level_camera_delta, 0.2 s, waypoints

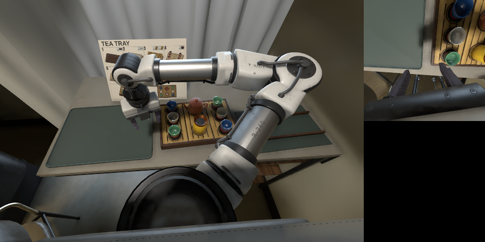R -127 443 306, 0 100 1, 93 -1 38, 71. Base. Camera 607, 0 82 58, 100 0 0

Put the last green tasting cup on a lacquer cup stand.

R468488494500500500539 B500500500
